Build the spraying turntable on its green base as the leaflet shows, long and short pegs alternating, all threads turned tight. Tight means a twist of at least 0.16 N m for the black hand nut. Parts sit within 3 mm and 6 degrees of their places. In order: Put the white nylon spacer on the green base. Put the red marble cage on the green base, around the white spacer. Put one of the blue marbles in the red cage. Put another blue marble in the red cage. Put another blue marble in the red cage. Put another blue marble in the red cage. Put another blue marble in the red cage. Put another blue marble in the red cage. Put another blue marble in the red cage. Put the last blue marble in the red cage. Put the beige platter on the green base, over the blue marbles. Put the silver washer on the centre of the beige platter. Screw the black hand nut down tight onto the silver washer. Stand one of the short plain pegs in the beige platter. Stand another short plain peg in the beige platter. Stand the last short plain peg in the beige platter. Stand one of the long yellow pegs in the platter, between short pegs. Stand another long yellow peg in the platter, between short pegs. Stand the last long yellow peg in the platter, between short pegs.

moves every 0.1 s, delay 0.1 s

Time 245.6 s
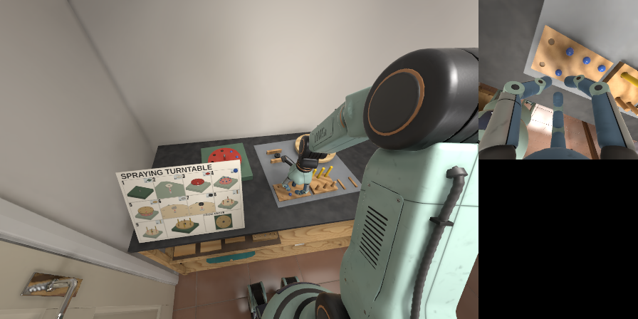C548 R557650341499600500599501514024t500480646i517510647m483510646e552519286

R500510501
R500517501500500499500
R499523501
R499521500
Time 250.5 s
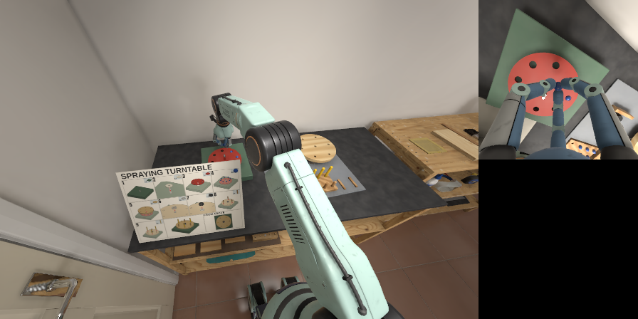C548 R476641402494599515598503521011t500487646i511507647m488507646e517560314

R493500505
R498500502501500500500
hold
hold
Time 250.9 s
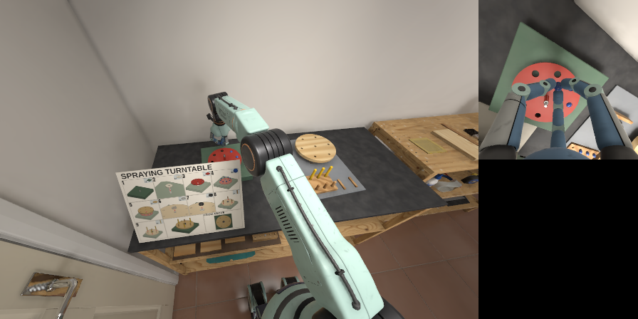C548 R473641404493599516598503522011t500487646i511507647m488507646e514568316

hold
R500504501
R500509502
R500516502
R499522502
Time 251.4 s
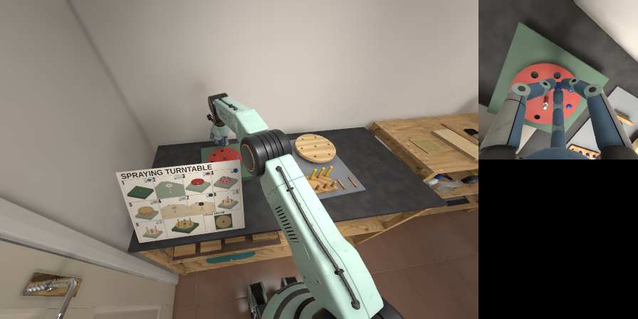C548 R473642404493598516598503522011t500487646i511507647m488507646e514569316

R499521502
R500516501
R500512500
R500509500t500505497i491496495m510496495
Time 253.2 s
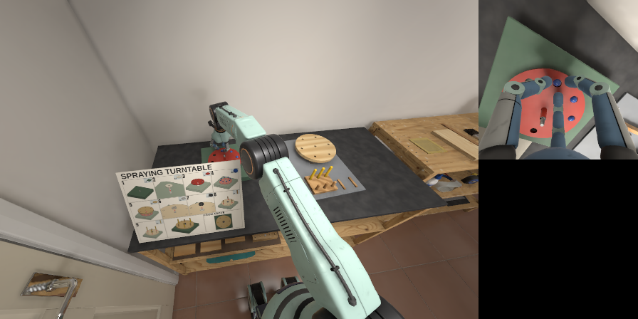C548 R473651405493598516598503522025t500480646i518510647m482510647e514573317

R531485480498496499500
R541495474498495498500
R545500471497495498500
R545500471497495498500
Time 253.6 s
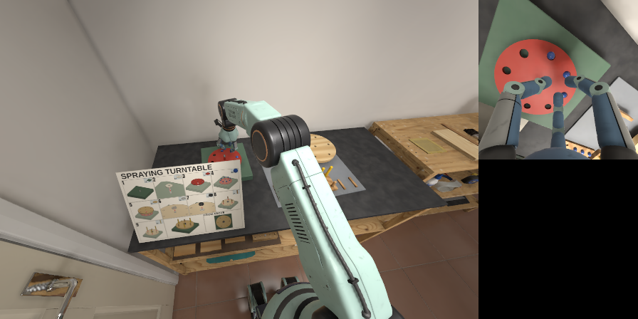C548 R485645397494599514596502527025t500480646i518510647m482510647e521553312

R546500471497495498500
R546500471497494498500
R545501472497494498500
R544501472497495498500
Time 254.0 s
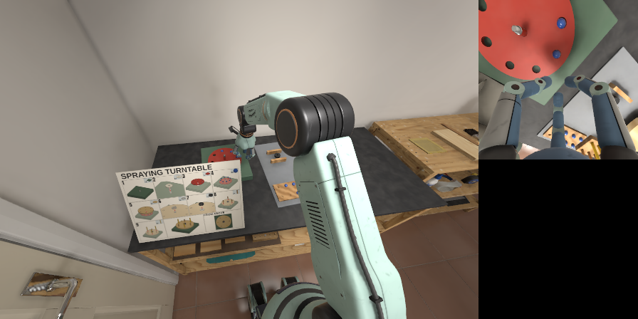C548 R506645384495599511594501535025t500480646i518510647m482510647e531539305

R545500471497495498500
R545500471497495498500
R545500471496494498500
R545501471496494498500
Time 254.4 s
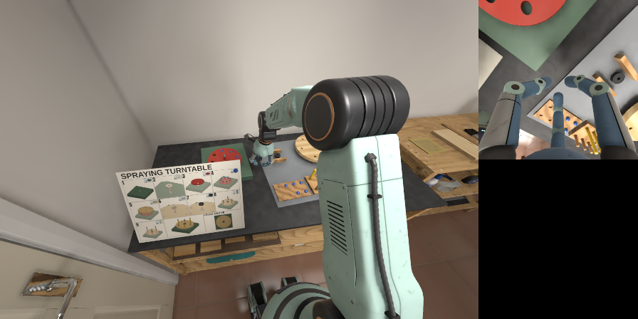C548 R525645372497600507591500542025t500480646i518510647m482510647e540530298

R545501472497495498500
R544501472497495498500
R540505475497495498500
R534509479498496498500
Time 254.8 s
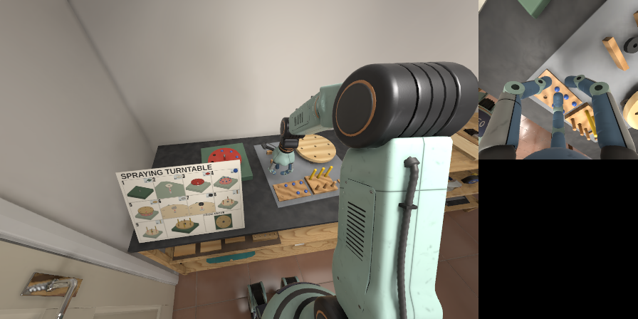C548 R545645359498600503587500550025t500480646i518510647m482510647e548524292

R520512488498498498500
R507512496499499499500
R501509499
hold
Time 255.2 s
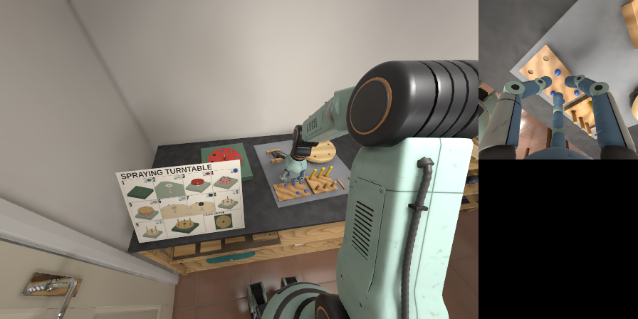C548 R555650353500600501585500553025t500480646i518510647m482510647e551524292

hold
hold
hold
R500504501
R500509500
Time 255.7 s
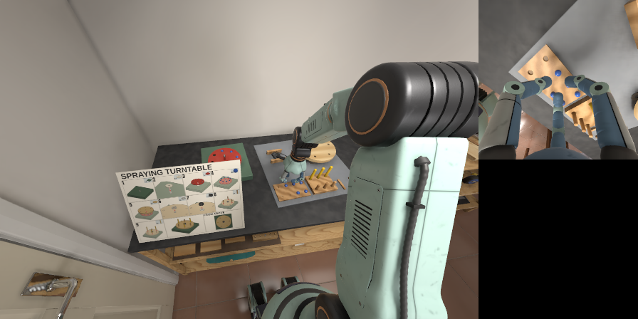C548 R555651353500600500585500553025t500480646i518510647m482510647e551524293

R500517500
R500522500499500500500
R500522500
R500517500
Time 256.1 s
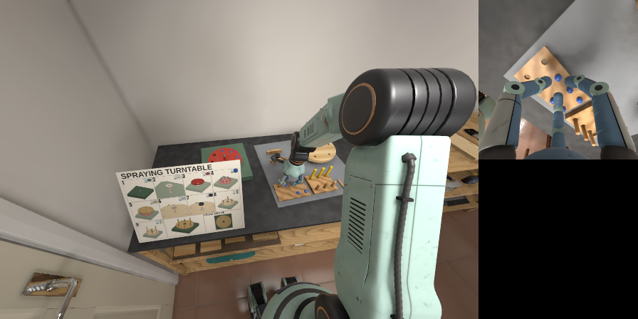C548 R555657353500600500585500553025t500480646i518510647m482510647e551527297

R499513500
R499509499
R500505500
hold
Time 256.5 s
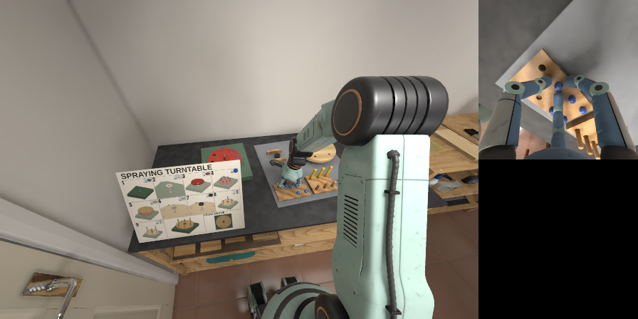C548 R555663353500600500585500553025t500480646i517510646m482510646e551531300

Rt500504500i496498500m504498500
hold
Rt500504500
Rt500504500i496498500m504498500
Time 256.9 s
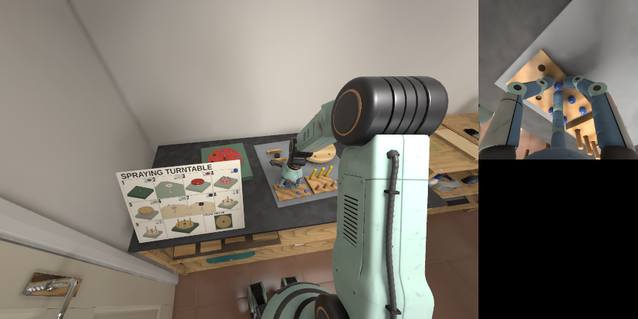C548 R555663353500600500585500553019t500483646i515509646m485509646e551531301

Rt500504500i496498500m504498500
Rt500504500i496498500m501499500
Rt500502500i501500500m499501500
Rt500502499i496498498m504498498
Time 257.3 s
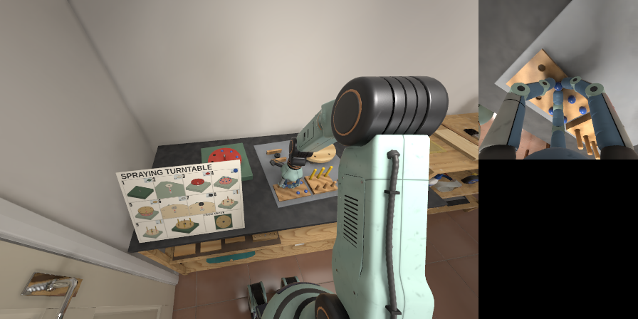C548 R555663353500600500585500553013t500486647i512507647m487508647e551531301

Rt500505497i492495495m509495495
Rt500507496i489493494m512493494
Rm510494495
hold
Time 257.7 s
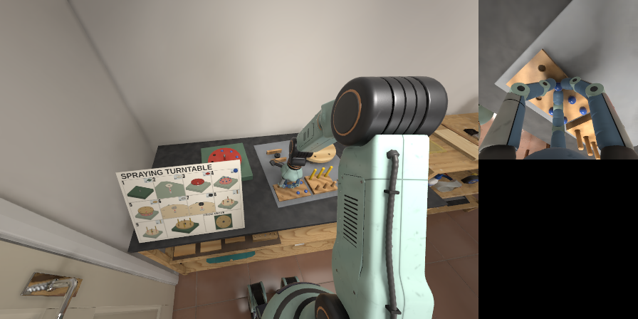C548 R555663353500600500585500553011t500487645i512507646m488507646e551531301

Ri490495495
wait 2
R500495500
R500487500
R498474501
R494463504500499500500
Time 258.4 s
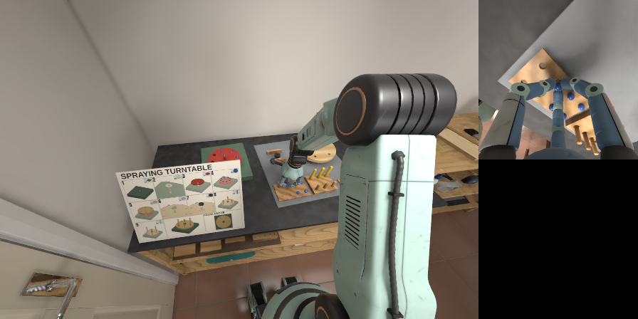C548 R555659353500600500585500553011t500487645i511507646m488507646e551529299

R485459512501498500500
R477462519501497500500
R469474526501496501500
R463485531501496501500
